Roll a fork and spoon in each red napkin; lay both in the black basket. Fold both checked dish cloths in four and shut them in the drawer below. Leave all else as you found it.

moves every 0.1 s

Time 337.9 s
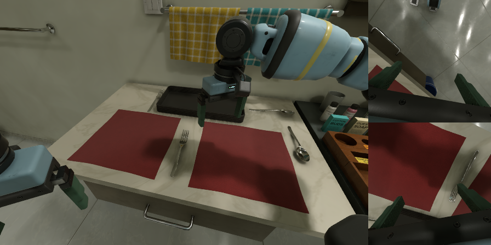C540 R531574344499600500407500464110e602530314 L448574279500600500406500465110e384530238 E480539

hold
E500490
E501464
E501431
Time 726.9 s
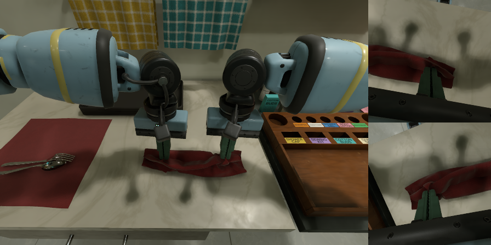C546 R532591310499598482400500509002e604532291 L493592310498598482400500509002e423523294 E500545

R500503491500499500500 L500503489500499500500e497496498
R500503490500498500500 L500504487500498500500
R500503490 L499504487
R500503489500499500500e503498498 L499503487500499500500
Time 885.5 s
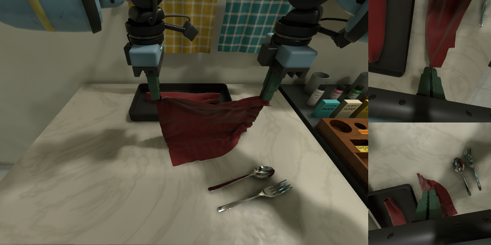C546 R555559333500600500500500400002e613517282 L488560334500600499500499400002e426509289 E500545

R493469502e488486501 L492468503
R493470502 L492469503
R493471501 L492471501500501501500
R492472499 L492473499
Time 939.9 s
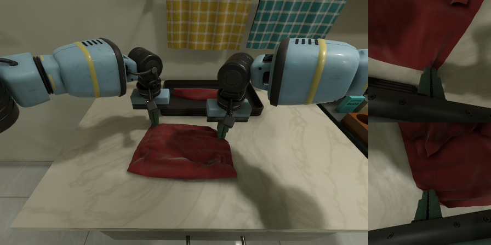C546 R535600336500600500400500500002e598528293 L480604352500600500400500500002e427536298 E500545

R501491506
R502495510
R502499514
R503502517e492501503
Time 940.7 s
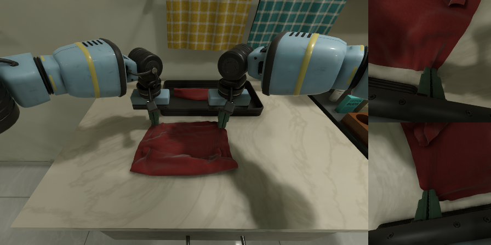C546 R537599346500600500400500500002e593530295 L480604352500600500400500500002e427536298 E500545

R502504511
R501503506
hold
hold
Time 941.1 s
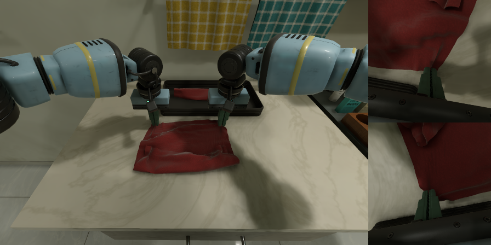C546 R538600349500600500400500500002e592531295 L480604352500600500400500500002e427536298 E500545

hold
R500492498 L500493498
R500484495 L500483494
R500481491501501500500 L500474489501500500500
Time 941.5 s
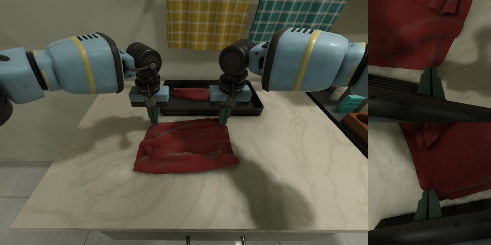C546 R538596347500600500400500500002e593529294 L480599350500600500400500500002e426534297 E500545

R500482487503500500500 L500473483502501500500
R500482485503500499500e511484492 L500472481503500500500
R500482484503500500500e510483492 L500473480503500500500
R500484481503500500500 L499476476503500500500
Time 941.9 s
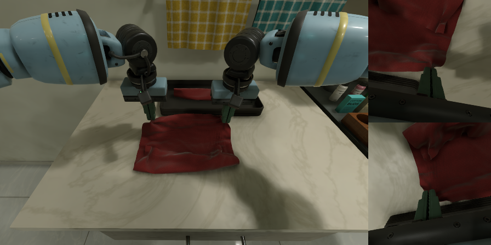C546 R538588340500600505400500500002e598523291 L480587342500600505400500501002e420526294 E500545

R500485478503500500500 L499480471503500500500
R500486476503500500500 L500482469503500500500
R499487475503500500500 L500483468503500500500e485482488
R500492472503500500500 L499489465503500500500
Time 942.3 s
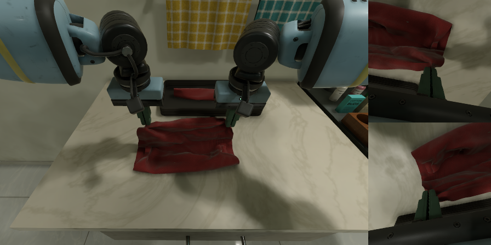C546 R537582330500599511400500500002e604517287 L480579328500599511400500500002e412518289 E500545

R500497470503500500500e511490490 L499496462503500500500
R499498469503500500500 L499499460503500500500
R499499469503500500500 L499500461503500500500
R499504471503500500500 L500507463502500500500
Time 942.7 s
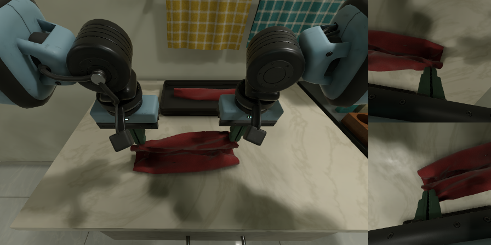C546 R537581316500599516400500500002e609514283 L480579311500599516400500501002e406515284 E500545

R500509473503500500500 L500515465503500500500
R500512473503500499500 L499519466503500500500e497499498
R499512474503500500500 L499518467503500500500e499498499
R499513478503500500500 L500518472502500500500
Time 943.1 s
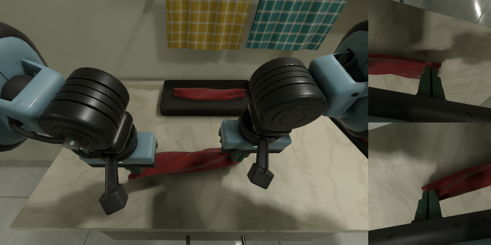C546 R537586304500598521400500500002e611513281 L480586296500598521400500500002e405514284 E500545

R500514483503500500500e498501501 L500519477502500500500
R499515485502500500500e497500502 L500520481502500500500
R499513487502500500500 L499518482502500500500
R500508492 L499511488
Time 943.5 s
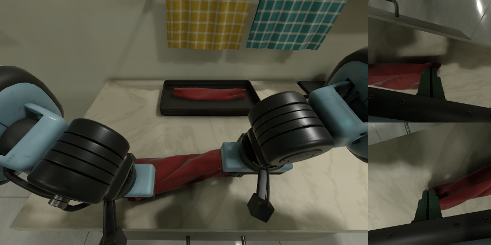C546 R537592298500597524400500500002e610514282 L480594288500597523400500500002e407517286 E500545

R500503497
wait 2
R500500500
hold
R500503498 L500503499
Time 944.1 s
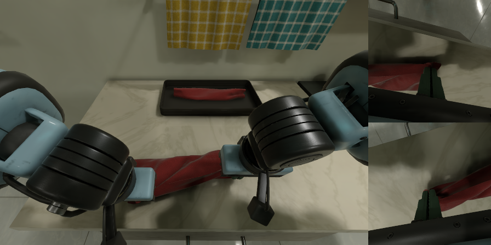C546 R537592298500597524400500500002e610514282 L480595288500597523400500500002e407517286 E500545

R500508496501500500500 L500508496501500500500
R500511495 L500512495
R500512494501500500510 L500512495501500500510
R501509495501500500508 L499509496501500500508
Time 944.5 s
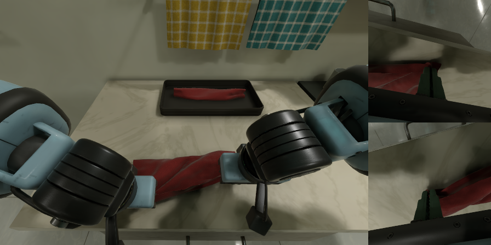C546 R537597296500597525400500500010e609516284 L480599286500597525400500500009e409520288 E500545

R503504497501500500508 L497504498501500500509
R504502499 L496501499
R504502499500500500503 L496500499500500500511
R503500497499500500500 L497499499499500500500
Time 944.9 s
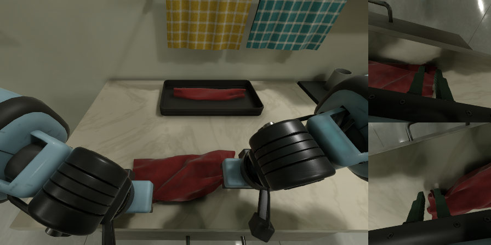C546 R538598295500597526400500500021e611517283 L478600285500597525400500500021e407520287 E500545

R503497494499500500503 L497496497497500500503
R503496492499500500500 L497494495497500500500
R502496492499500500503 L498494495497500500503e496493496
R502491494497497499500 L497490497495497500500
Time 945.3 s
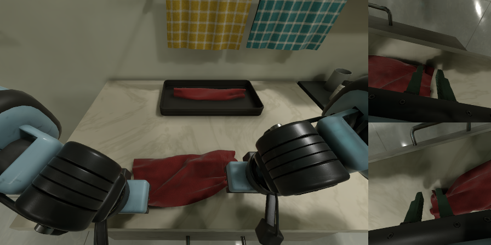C546 R539597292500597524400500500027e612517282 L477598283500598521400500500027e405519286 E500545

R503484496494492498503 L496484500494492499503
R503481497493489498500 L496480501493489498500
R503480497493488498504e510500493 L496480502493489498503
R503485500494487498500e510505496 L496485505494487499500
